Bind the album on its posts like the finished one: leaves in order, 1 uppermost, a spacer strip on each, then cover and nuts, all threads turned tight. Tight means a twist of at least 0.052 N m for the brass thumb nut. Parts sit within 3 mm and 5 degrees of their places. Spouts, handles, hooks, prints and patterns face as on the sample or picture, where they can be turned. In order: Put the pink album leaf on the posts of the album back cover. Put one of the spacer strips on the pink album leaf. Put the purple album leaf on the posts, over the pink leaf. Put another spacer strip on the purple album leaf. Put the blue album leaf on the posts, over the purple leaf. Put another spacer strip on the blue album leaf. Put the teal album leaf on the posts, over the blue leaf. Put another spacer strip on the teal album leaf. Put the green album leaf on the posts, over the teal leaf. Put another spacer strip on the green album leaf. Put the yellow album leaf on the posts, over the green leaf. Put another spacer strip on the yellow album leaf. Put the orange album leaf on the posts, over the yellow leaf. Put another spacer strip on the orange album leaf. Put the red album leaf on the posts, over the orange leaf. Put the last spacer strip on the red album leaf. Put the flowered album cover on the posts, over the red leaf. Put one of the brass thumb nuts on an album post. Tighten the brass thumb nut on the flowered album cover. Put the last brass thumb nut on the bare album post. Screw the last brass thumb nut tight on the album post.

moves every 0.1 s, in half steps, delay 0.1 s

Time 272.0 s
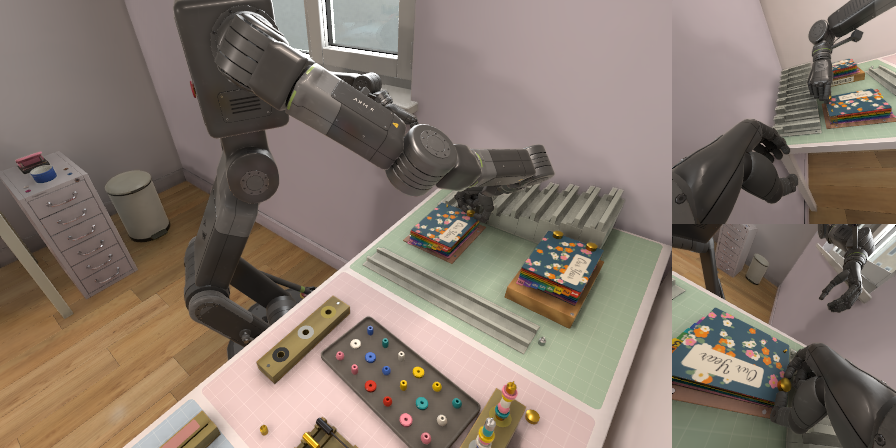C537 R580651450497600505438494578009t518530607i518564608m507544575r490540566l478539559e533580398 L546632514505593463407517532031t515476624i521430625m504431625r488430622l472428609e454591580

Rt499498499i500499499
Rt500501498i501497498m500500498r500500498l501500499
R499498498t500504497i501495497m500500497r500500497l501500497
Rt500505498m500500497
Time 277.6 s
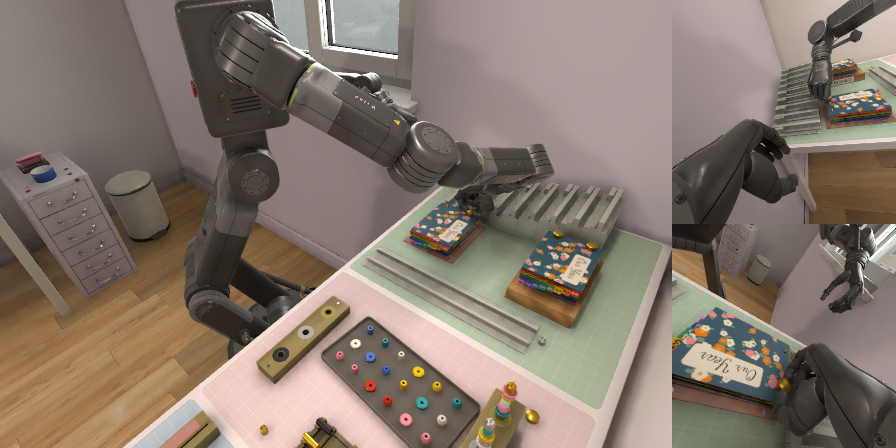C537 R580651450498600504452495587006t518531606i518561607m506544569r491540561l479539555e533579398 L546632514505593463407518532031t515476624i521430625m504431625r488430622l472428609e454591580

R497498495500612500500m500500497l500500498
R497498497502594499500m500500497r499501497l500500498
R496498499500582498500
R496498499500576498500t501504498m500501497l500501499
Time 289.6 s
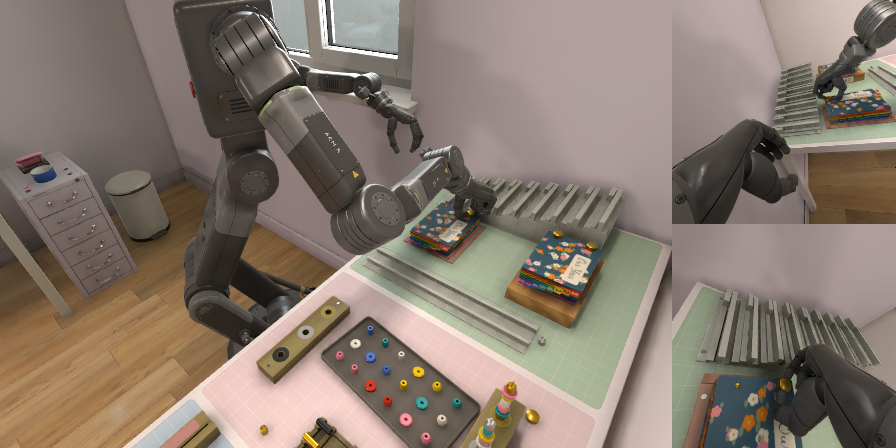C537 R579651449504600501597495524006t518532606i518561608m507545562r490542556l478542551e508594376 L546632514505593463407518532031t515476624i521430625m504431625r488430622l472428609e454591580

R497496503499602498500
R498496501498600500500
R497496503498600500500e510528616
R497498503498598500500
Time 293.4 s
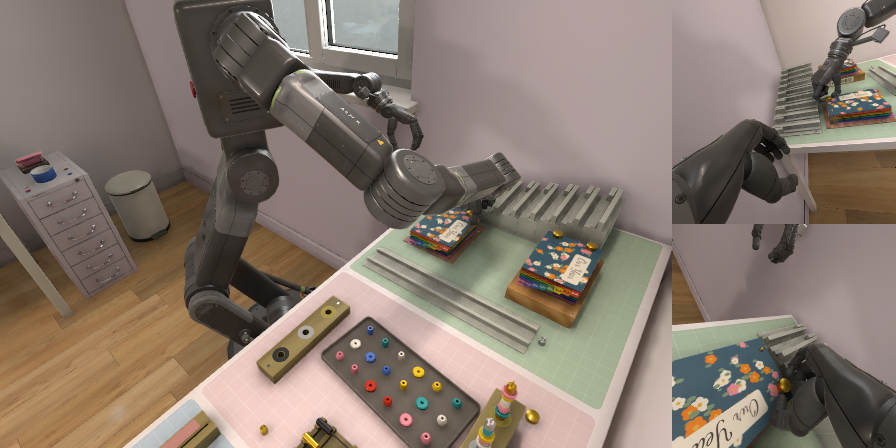C537 R580651449500600505514495599015t517525606i517568608m506543574r490540566l479539559e523580376 L546632514505593463407518532031t515476624i521430625m504431625r488430622l472428609e454591580

R497496503500388498500t500504500i500495500
R497496503500386500500t500505500
R497496503500404500500i500495500
R498496501500444500500t500503500i500496500
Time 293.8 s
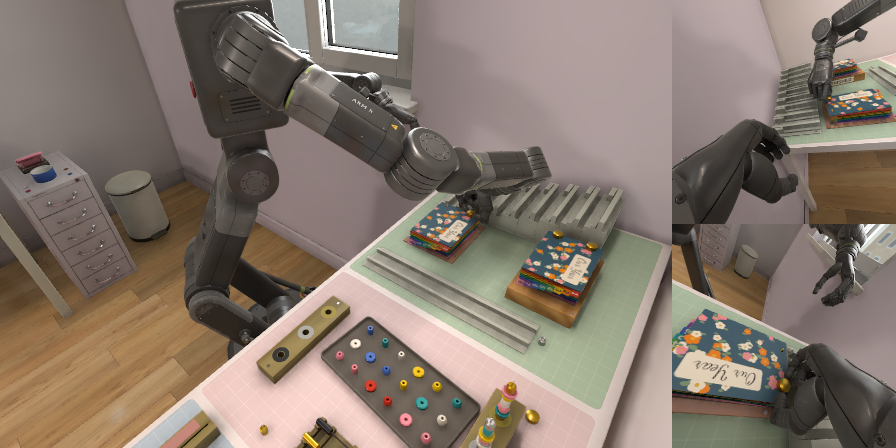C537 R580651450497600505445494583010t517528606i518564608m506543574r490540566l479539559e533579397 L546632514505593463407517532031t515476624i521430625m504431625r488430622l472428609e454591580

R496498499498480500500t500498500i500499500
Rt500500499i500498499m500501499r500500499l500500499
Ri500497498m500500497r500500497l500500497
R499498498i500498498m500500497
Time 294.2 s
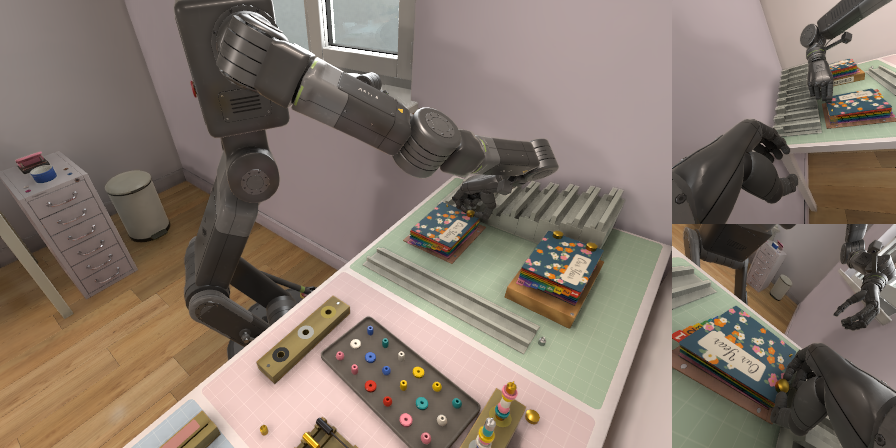C537 R579650451496600504427494568009t517528606i518562608m506543574r490540566l479539559e536577407 L546632514505593463407518532031t515476624i521430625m504431625r488430622l472428609e454591580

Rt501502499i501497499m500500497r500500497l501500497
R500498498500510500500t501503499i501496499m500500497r500500497l501501498
R499498498500534500500m500500497r500500497l500501498
R499498498500560500500t500503499i500495498m500500497l500501498e473514413
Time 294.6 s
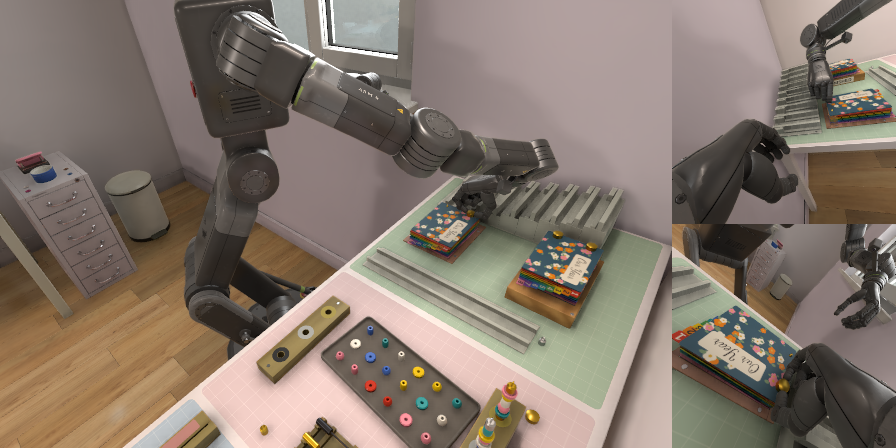C537 R580651450496600504428494569007t518530606i518561608m506543570r490540562l479540556e536577407 L546632514505593463407518532031t515476624i521430625m504431625r488430622l472428609e454591580

R497498495500576500500t500503499m500500497r500501498l500500498
R497498497500582500500t500504499i501494498m500500497r500501498l500501498
R497498497500584500500t500504498i501493497r500501498l500501498
R496498499502576499500t500505497m500501498r500501498
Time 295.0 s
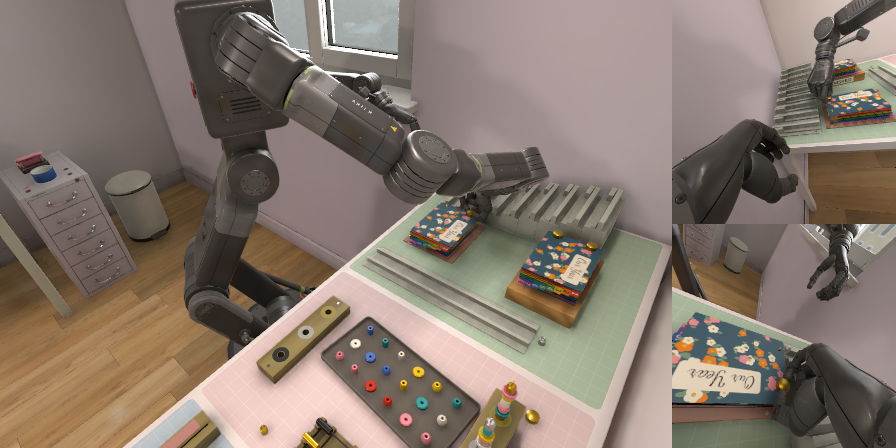C537 R580651450498600505467495594006t517531606i518561608m506543566r490541559l479541553e530580389 L546632514505593463407518532031t515476624i521430625m504431625r488430622l472428609e454591581

R496498499502556499500t501506497i502492496l500501499
R496498501502538499500m500501498r499501498
R498498501500530500500l500500499
R496498501500528500500
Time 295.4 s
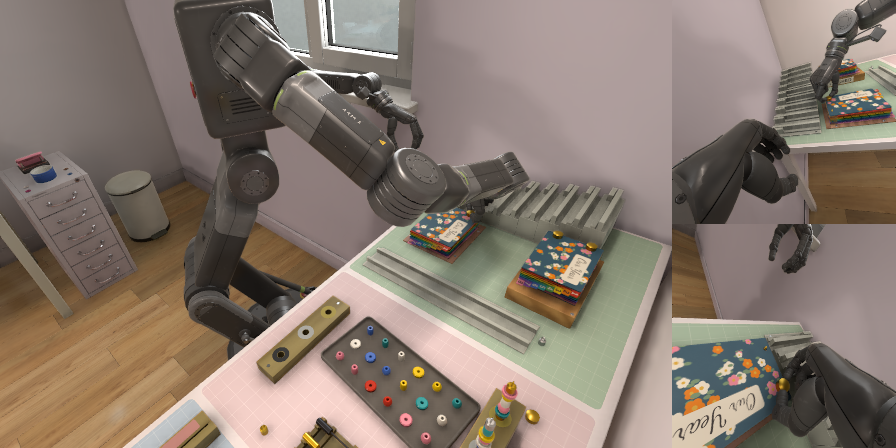C537 R580650450501600506508494600006t517531606i519561608m506544563r490542557l478542552e523580377 L546632514505593463407518532031t515476624i521430625m504431625r488430622l472428609e454591580

R496500501500528500500e494490482
R496500501500532500500t501505498i501493497r500501500
R496500501498544500500
R496500501498556500500e479504478
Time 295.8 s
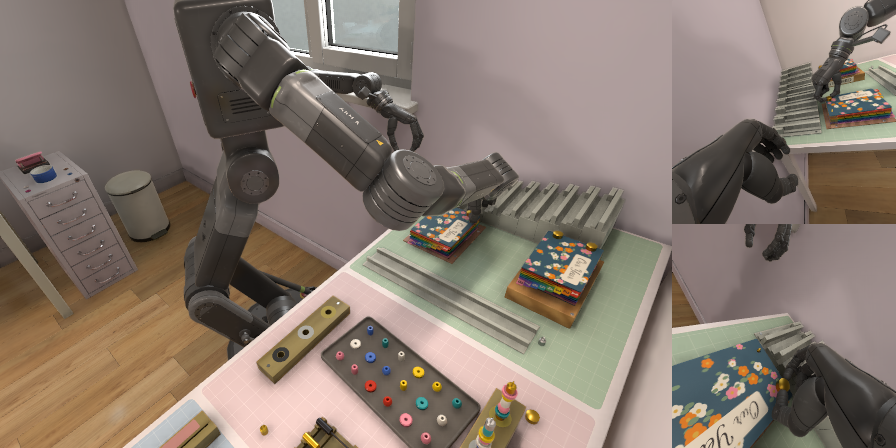C537 R580650449501600505528494596006t517532606i519561608m506545563r490542556l478542551e521579373 L546632514505593463407518532031t515476624i521430625m504431625r488430622l472428609e454591580

R496498501500564500500
R493498502500566500500t501504497i500493497
R495498503500566498500
R495500503500572498500t501504498
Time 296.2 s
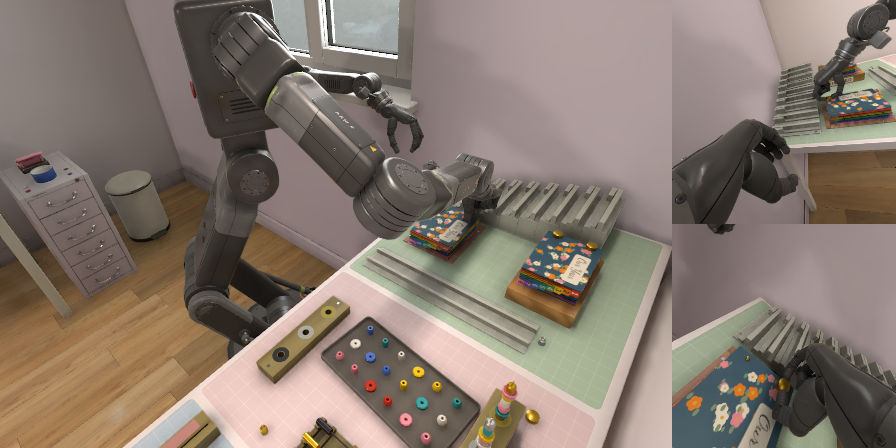C537 R580650449503600504564495576006t517532606i519561608m506545563r490543556l478542551e517581370 L546632514505593463407518532031t515476624i521430625m504431625r488430622l472428609e454591580

R497500503500580498500
R497498503498584500500
R497498503498584500500
R497498503498584500500
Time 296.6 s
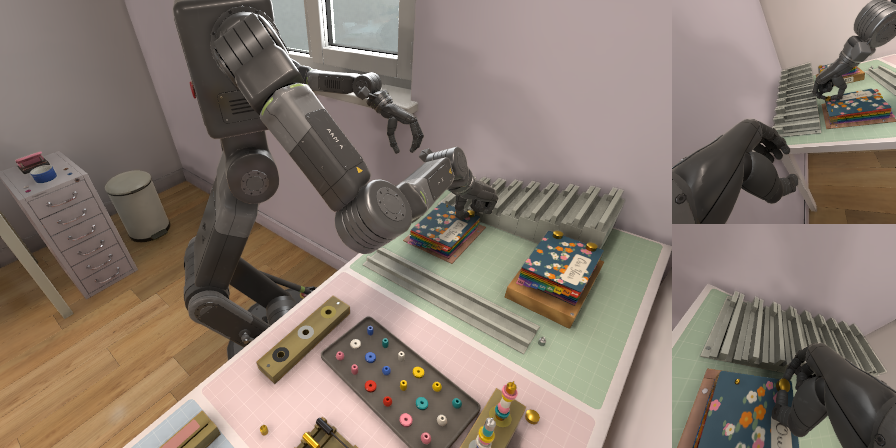C537 R580651449505600502594495533006t517531606i518561608m506545563r490543556l478542551e510592375 L546632514505593463407518532031t515476624i521430625m504431625r488430622l472428609e454591580

R497498503498584500500
R497498503498584500500t501503498i501494497
R497498503498578500500
R497498503498558500500
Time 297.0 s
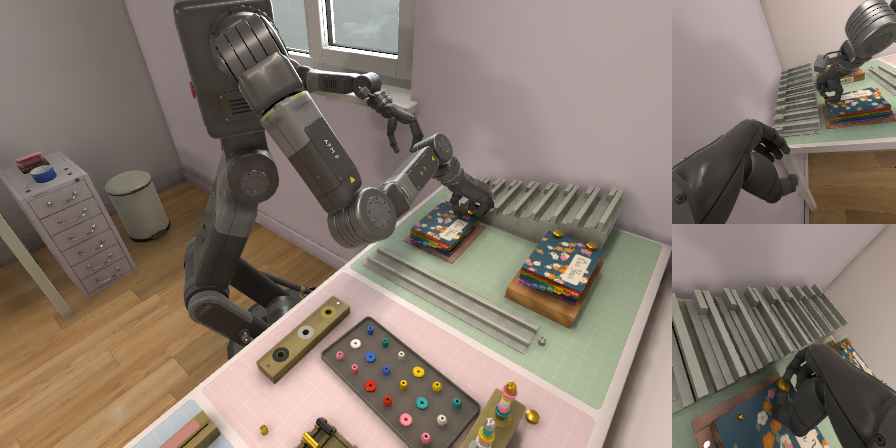C537 R579650449505600499597495476006t517531606i518561608m506545563r490543556l478542551e506603390 L546632514505593463407518532031t515476624i521430625m504431625r488430622l472428609e454591580

R497498503498540500500
R498498501498530500500t500504498i501493497
R498498501498528500500e508500533
R498498501498528501500
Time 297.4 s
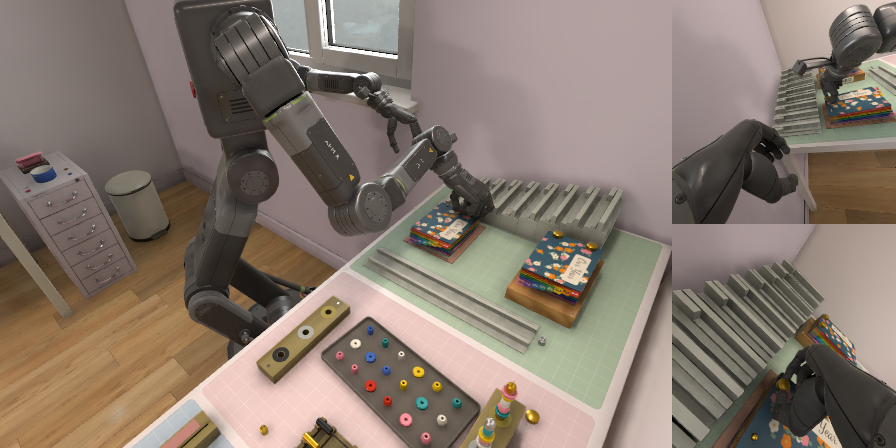C537 R579650449505600498584495446006t518532606i518561608m506545563r490543556l478542551e506606401 L546632514505593463407518532031t515476624i521430625m504431625r488430622l472428609e454591580

R498498501498532501500t501504498
R498498501500548500500
R498498501500554500500
R498498501500536500500
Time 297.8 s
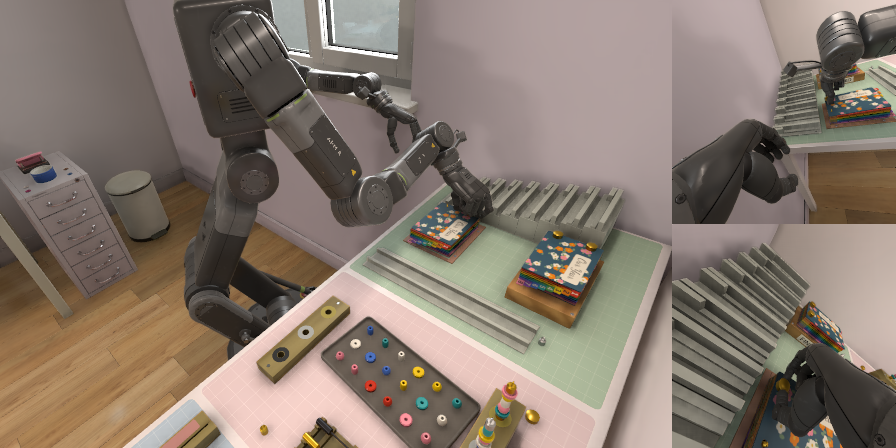C537 R579650449504600496569495427006t517532606i518561608m506545563r490543556l478542551e508606409 L546632514505593463407518532031t515476624i521430625m504431625r488430622l472428609e454591580

R500498502
hold
hold
R498498500500504500500t501503498i501494497
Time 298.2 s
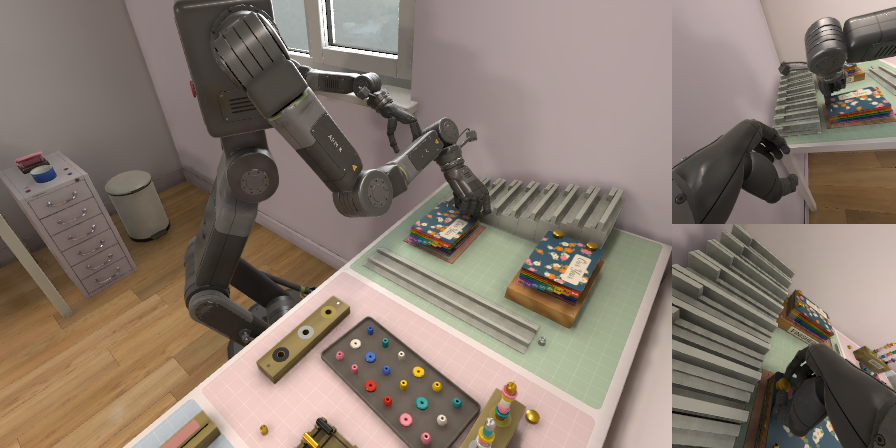C537 R579650449503600496556495417006t517532606i518561608m506545563r490543556l478542551e508606415 L546632514505593463407518532031t515476624i521430625m504431625r488430622l472428609e454591580

R498498500500500500500t500502499i500497499
R500498500500464500500t500499500i500500501
R500498498500422500500i500501500e488498408
R499500496500390500500t500498500i500501499
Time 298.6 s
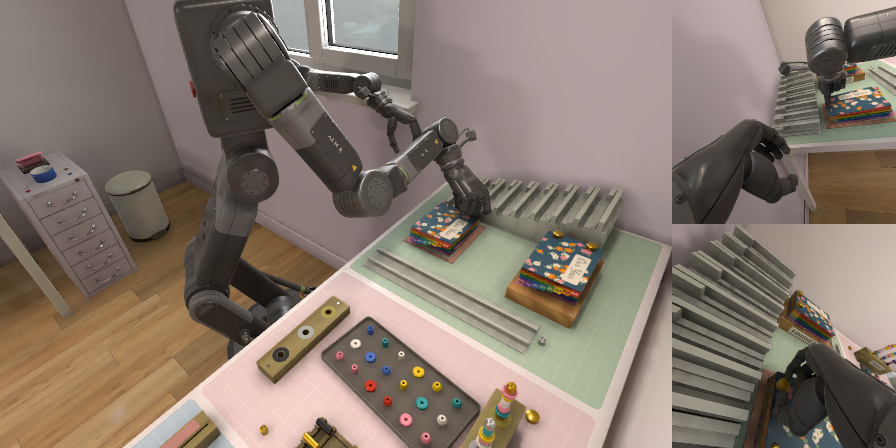C537 R579650449503600496562495422007t517531606i518562609m506545563r490543556l478542551e508606413 L546632514505593463407518532031t515476624i521430625m504431625r488430622l472428609e454591580

R499500496500378500500t500497500i500502499
R500498498500374500500t500495501i500504499e502448364
R500498500500374500500t499496500i499505500m500499505r500499502l500498504
R500496500502382500500t500498500i500503500m500498507r500498506l500499503
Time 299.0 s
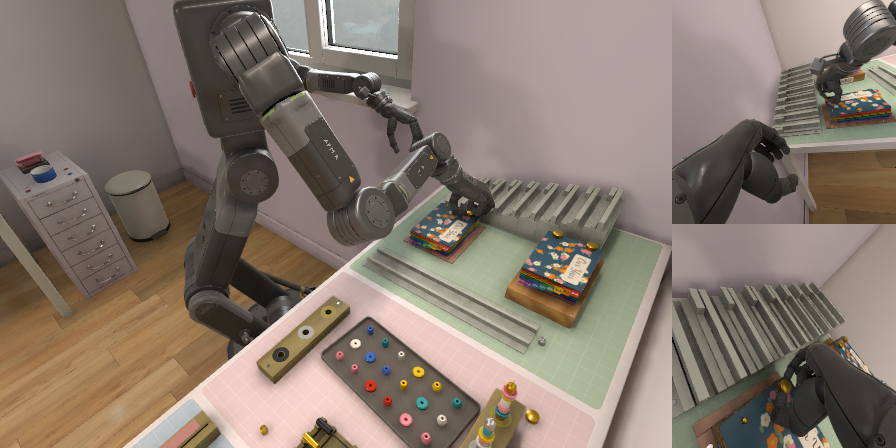C537 R579651449505600498599495491012t517527607i518565608m506545563r490543556l478542551e507601387 L545632514505593463407518532031t515476624i521430625m504431625r488430622l472428609e454591580

R500496500502390500500i500501500m500499509r500499504l501498506
R502496500502406500500m500500506l501499504
R504496499504422501500m500501504r500500502l500500503
R504496499504432501500l500500502
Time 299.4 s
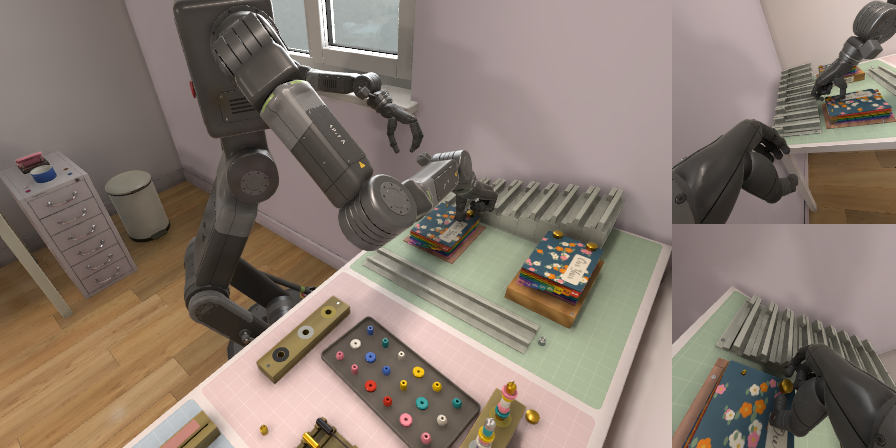C537 R579651450504600502578496562015t517525607i517568608m506543572r490541561l478539557e513586372 L546632514505593463407518532031t515476624i521430625m504431625r488430622l472428609e454591580

R504496499502434500500r500500502
R504496499500434500500m500500501r500500502
R502496500500434500500r500500502l501500501
R499496504502432500500r500500502
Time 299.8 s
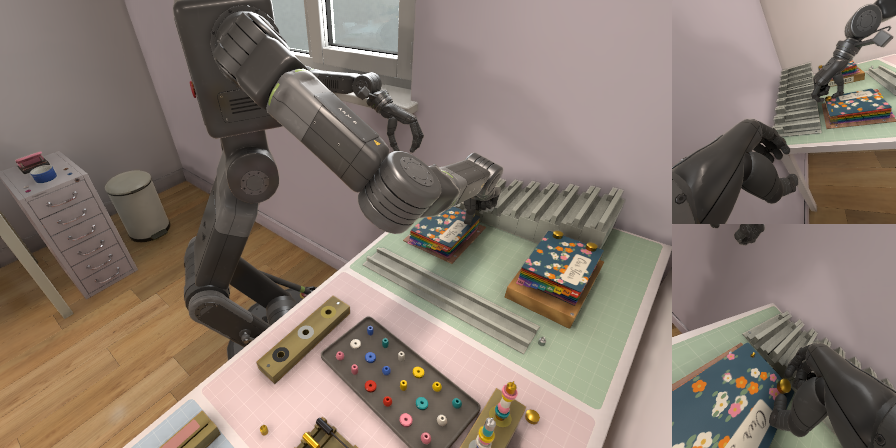C537 R580651449502600504542495591015t517525607i517568608m506544574r490541563l478539558e521578371 L546632514505593463407518532031t515476624i521430625m504431625r488430622l472428609e454591580

R497496505502428500500
R497498503500410500500r500499501
R497498503500394498500r500499501
R499496504502384500500
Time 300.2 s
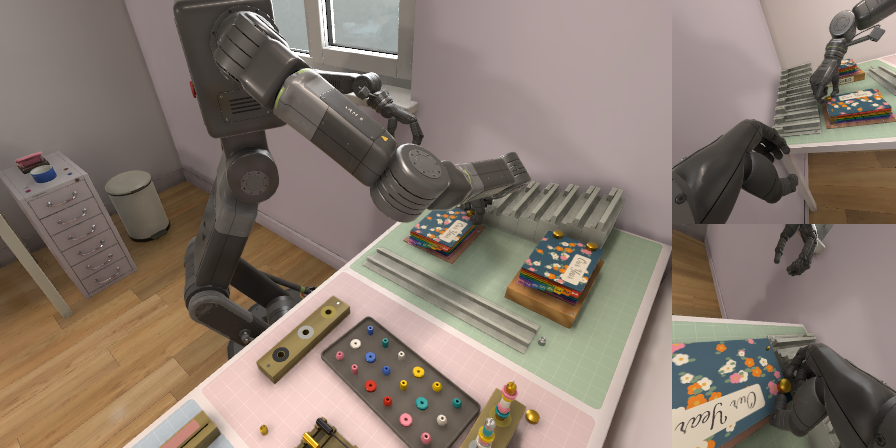C537 R580651449499600505492495600015t517525607i517568608m506544574r490541565l479539559e526579381 L546632514505593463407518532031t515476624i521430625m504431625r488430622l472428609e454591580

R497496503500390500500
R497494503498424500500
R496496501498464500500
hold
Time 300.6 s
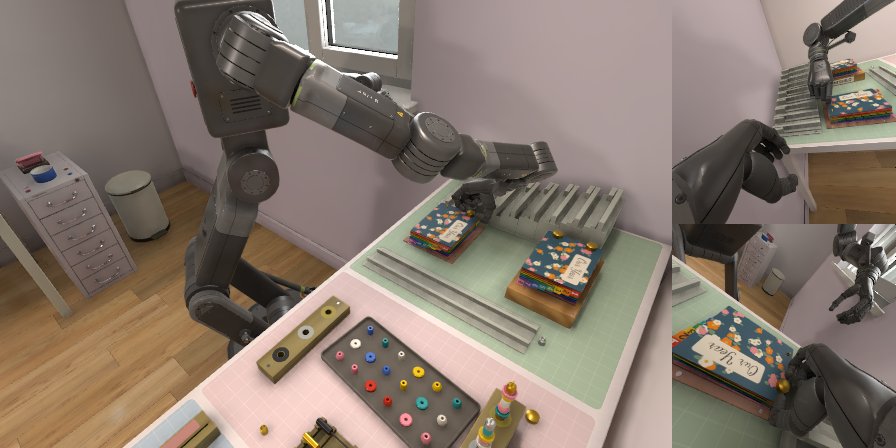C537 R580650451496600505429494570015t517525607i517568608m506544574r490540566l479539559e536577406 L546632514505593463407518532031t515476624i521430625m504431625r488430622l472428609e454591580

hold
hold
hold
hold
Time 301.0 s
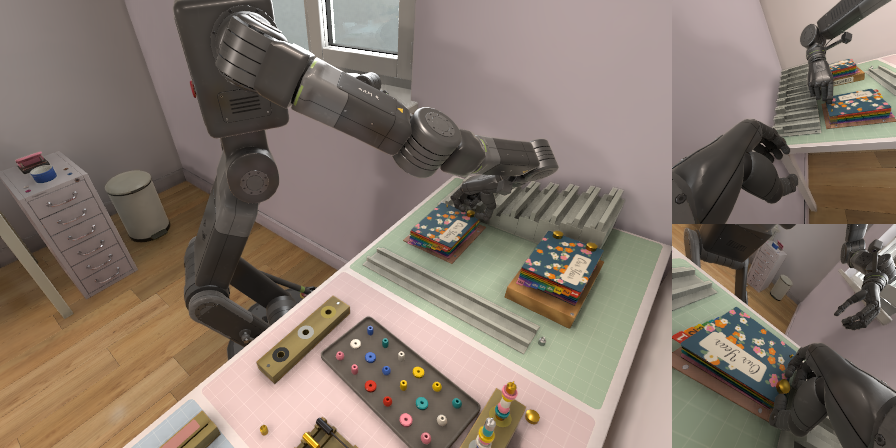C537 R579651450496600504427494568015t517525607i517568608m506544574r490540566l479539559e537576407 L545632514505593463407518532031t515476624i521430625m504431625r488430622l472428609e454591580

hold
hold
hold
hold
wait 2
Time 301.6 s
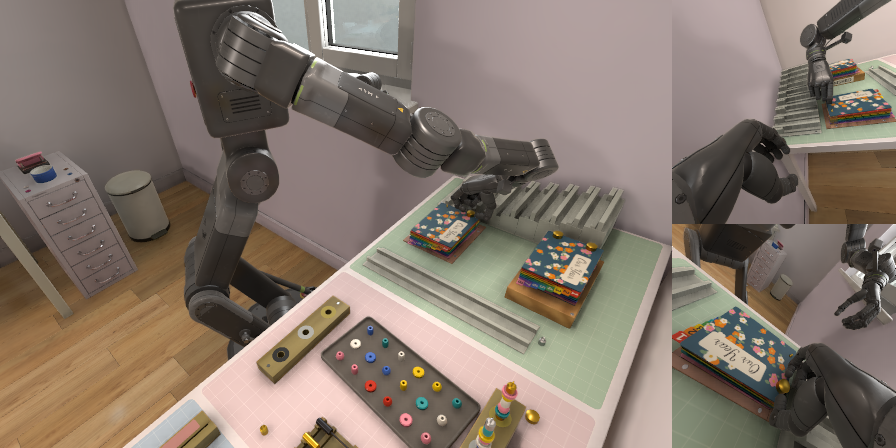C537 R579651450496600504427494568015t517525607i517568608m506544574r490540566l479539559e537576408 L546632514505593463407518532031t515476624i521430625m504431625r488430622l472428609e454591580

Rt500503500i500497500
R499498498t500505500i500495500
Ri500495500
Rt500503500i501495500
hold
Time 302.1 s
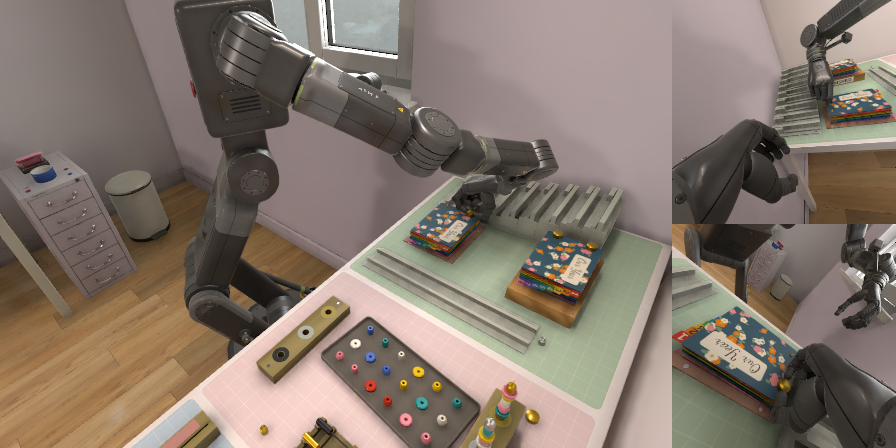C537 R579651450496600504427494568008t517530607i518564608m506543574r490540566l479539559e537576408 L546632514505593463407518532031t515476624i521430625m504431625r488430622l472428609e454591580

R498498500500504500500t500498499i500499499
R498498500500528500500t500501498i500497498m500500499r500500499
R499498498500558500500t501504497i501494497m500500497r500500497l500500497e476512416
R499498496500578500500t500507497i501493497
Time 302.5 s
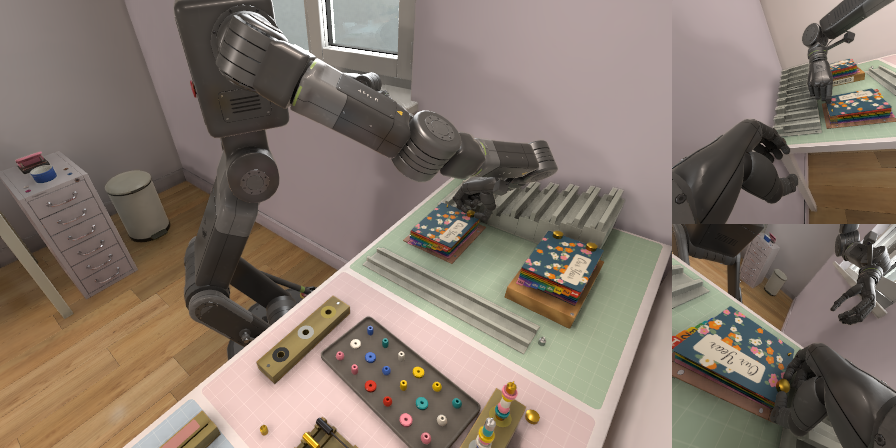C537 R580651450496600504435495576008t517529606i518562607m506543573r490540565l479539559e536577405 L546632514505593463407518532031t515476624i521430625m504431625r488430622l472428609e454591580

R499496498500584500500t501505498m500500497r500500497l501500497
R499496498500586498500t500507498i501492497m500500497r500500497l501501498
R496498499500590498500t501506498m500500497l501501498
R496498499500584498500m500500497r500500497l500500498e461490426
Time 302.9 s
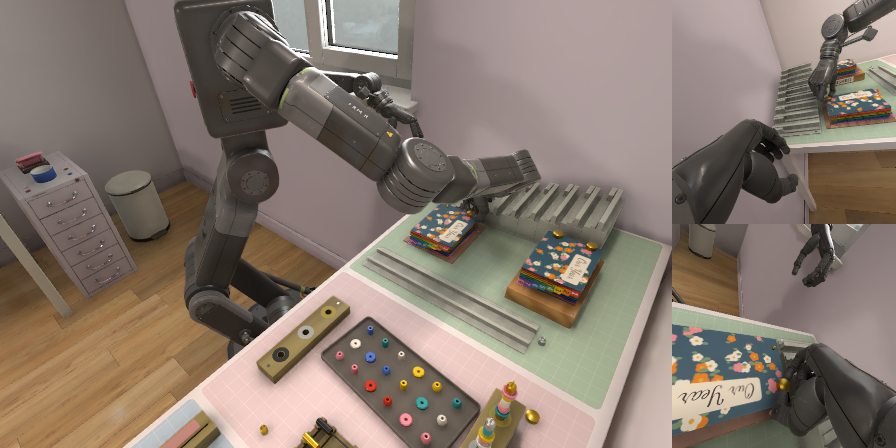C537 R580651450500600504488496599006t518531606i518561608m506544569r490540561l479540555e528579385 L546632514505593463407518532031t515476624i521430625m504431625r488430622l472428609e454591580

R496498499502580500500m500500497l500500498
R496498499502576500500m500500497r500501497l500500498
R496498501502572500500e469510469
R494498500500568498500m500500497r500501498l500501498e456538485
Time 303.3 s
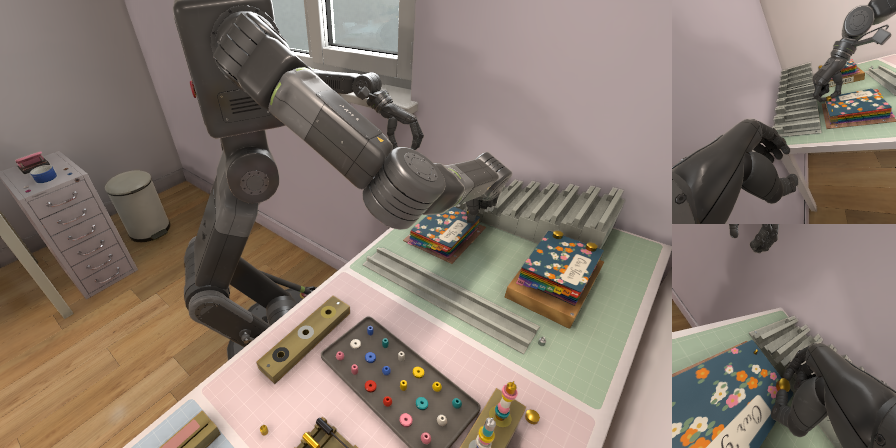C537 R580651449502600504541495591006t518532606i518561608m506544566r490541558l479540553e522577372 L546632514505593463407518532031t515476624i521430625m504431625r488430622l472428609e454591580

R496498501500570498500
R496498501500568498500
R498498501500546500500m500501499r499501499l500501499
hold
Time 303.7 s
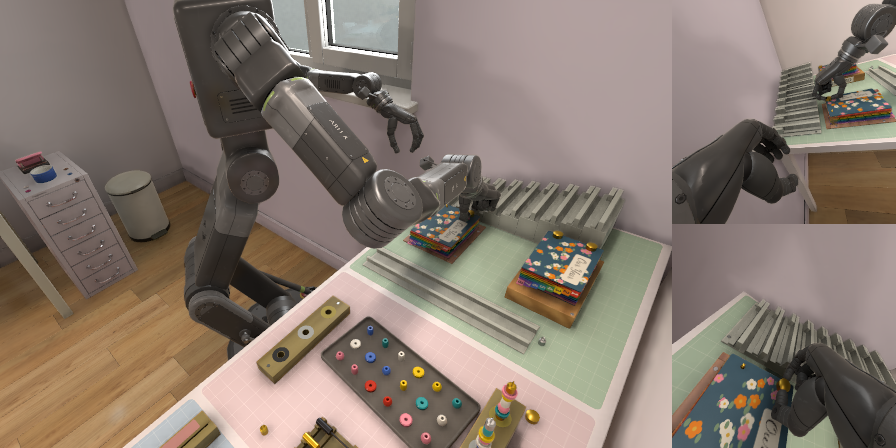C537 R580651449504600504577494563006t518532606i518561608m506544563r490541557l478541551e513585371 L546632514505593463407518532031t515476624i521430625m504431625r488430622l472428609e454591580

R498498501500492500500
hold
hold
hold
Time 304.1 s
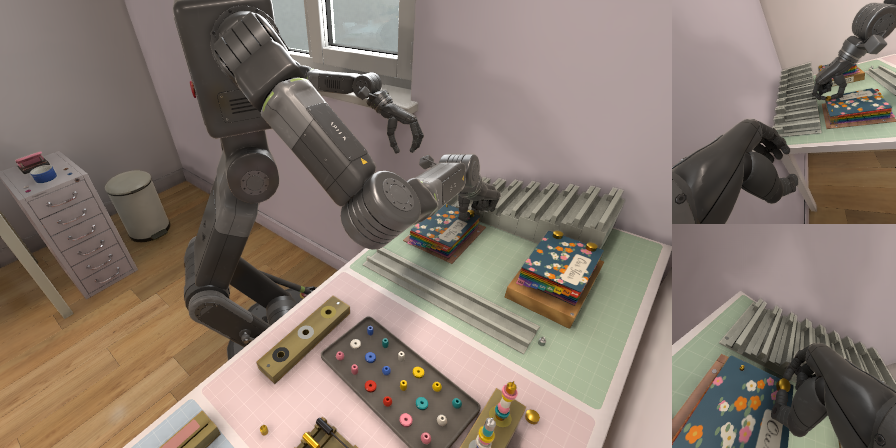C537 R580650449504600504577494564006t518532606i518561608m506545563r490542556l478542551e513585371 L546632514505593463407518532031t515476624i521430625m504431625r488430622l472428609e454591580

hold
R498498501498512500500t500506497i502491496r500501500
R498498501498524500500t500508497i502490495
R498498501498534500500t500508496
R498498501498538500500i502489494
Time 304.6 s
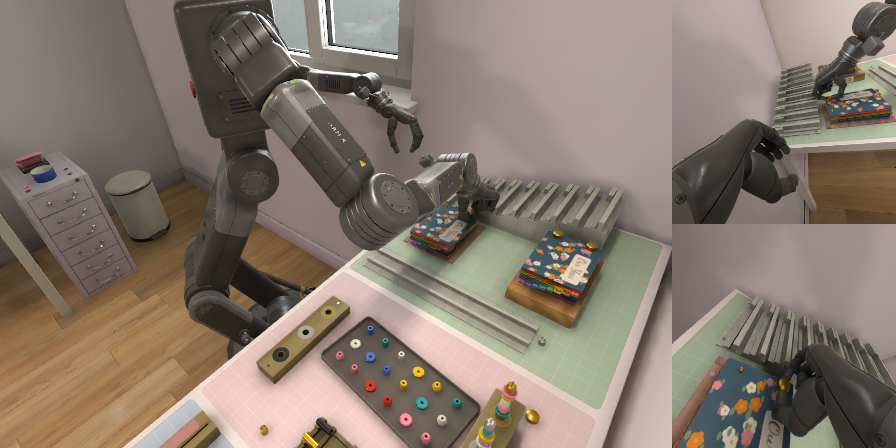C537 R580651449504600503581495558006t518532606i518561608m506545563r490542556l478542551e512587372 L546632514505593463407518532031t515476624i521430625m504431625r488430622l472428609e454591580

R498498501498540500500
R498498500500540498500
R498498500500538498500
R498498500498538500500
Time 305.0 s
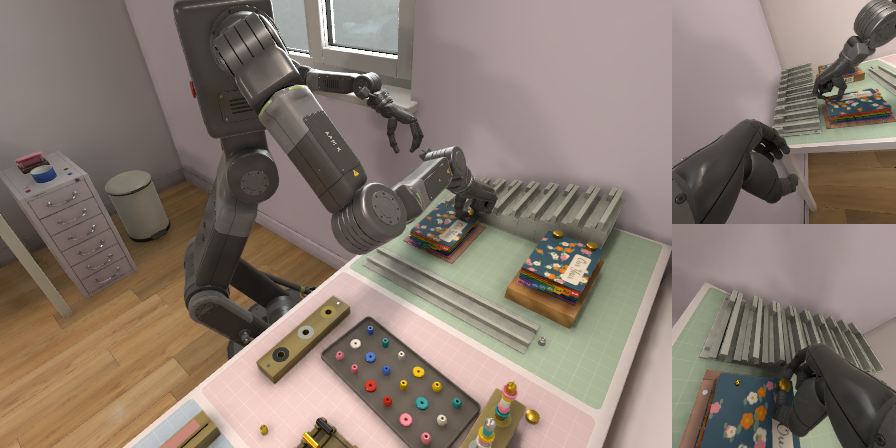C537 R580651449505600502593495535006t517532606i518561608m506545563r490543556l478542551e508594376 L546632514505593463407518532031t515476624i521430625m504431625r488430622l472428609e454591580

R500498502498536500500
R500496502500534500500
R498496501500522500500
hold
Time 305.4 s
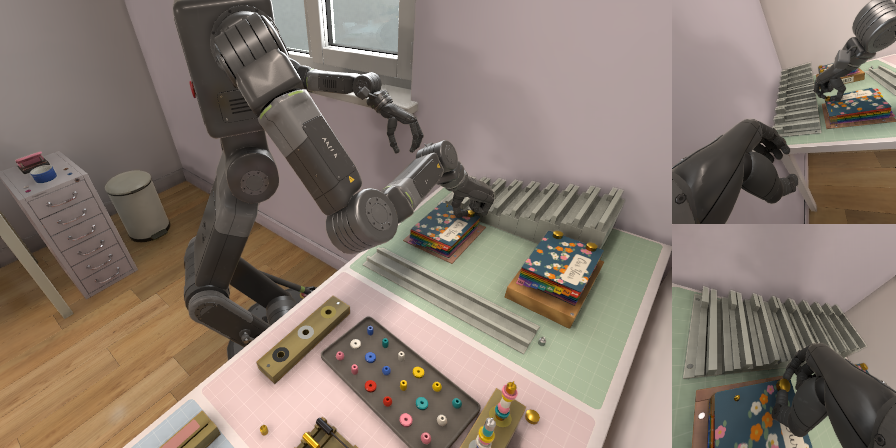C537 R580651449505600500599495511006t517532606i518561608m506545563r490543556l478542551e506599382 L546632514505593463407518532031t515476624i521430625m504431625r488430622l472428609e454591580

hold
R500498500
hold
R500498500500508500500
R498498500500522500500
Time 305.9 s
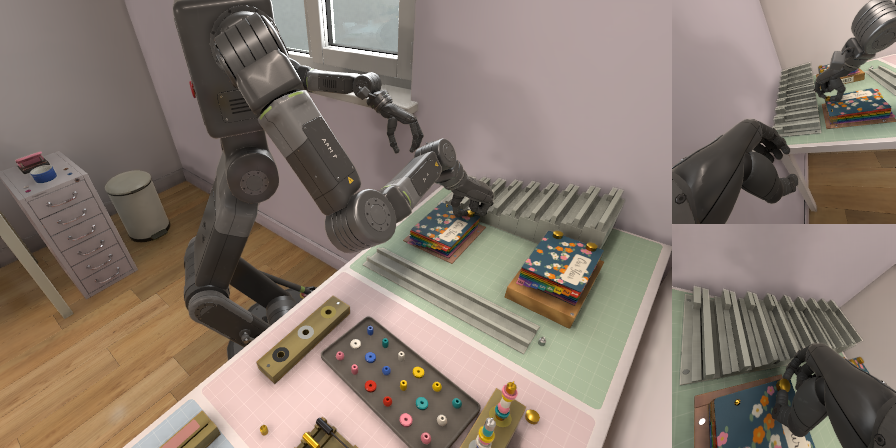C537 R579651449505600500600495507006t517532606i518561608m506545563r490543556l478542551e506600383 L546632514505593463407518532031t515476624i521430625m504431625r488430622l472428609e454591580

R498498501500534500500
R498498501498540500500e500518541
R498498501498544500500
R500498502500546500500
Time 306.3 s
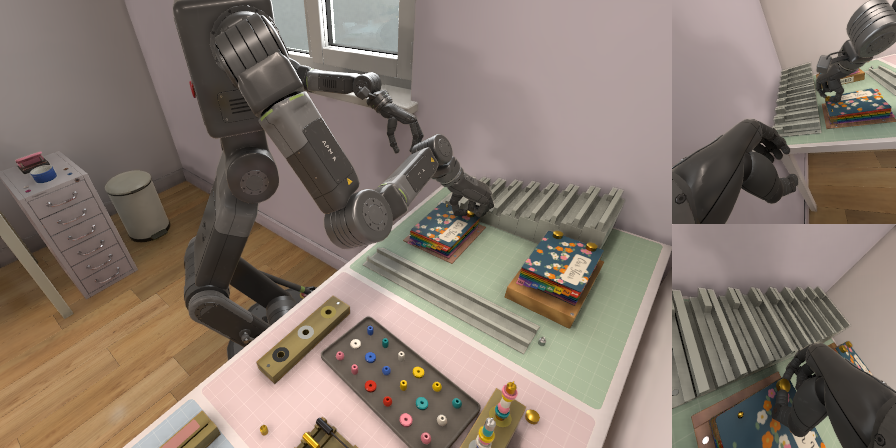C537 R579651449505600499598495483006t517532606i518561608m506545563r490543556l478542551e505603388 L546632514505593463407518532031t515476624i521430625m504431625r488430622l472428609e454591580

R500498502500546500500
R498498501500544500500
R498496500500544500500
R498498500500546500500
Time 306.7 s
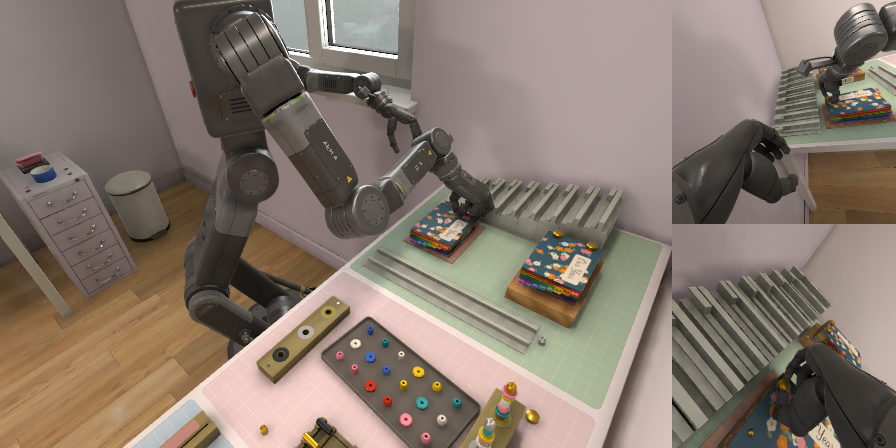C537 R579651449505600498589495454006t517532606i518561608m506545563r490543556l478542551e505606398 L546632514505593463407518532031t515476624i521430625m504431625r488430622l472428609e454591580

R498498500498546500500e511502552
R498498501498546500500
R500496502500544500500t504508496
R500498500500540500500
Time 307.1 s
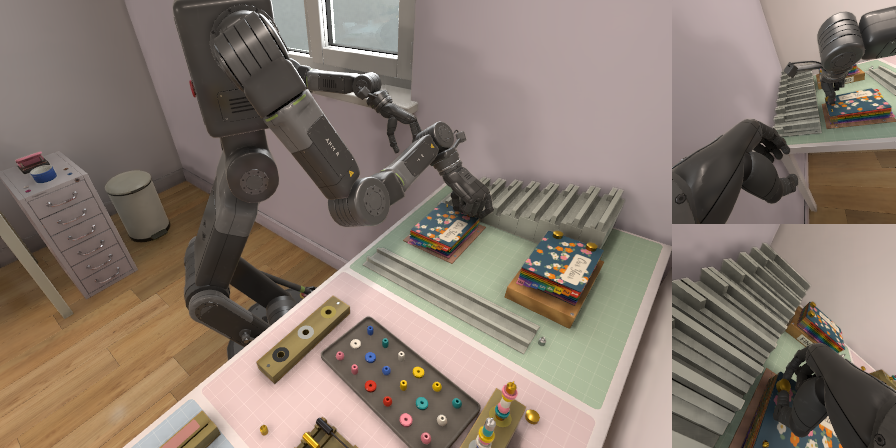C537 R579651449504600496570494429006t515532606i518562608m506545563r490543556l478542551e506607408 L546632514505593463407518532031t515476624i521430625m504431625r488430622l472428609e454590580

R498498500500530500500
R498498500
R498498500500506500500
hold
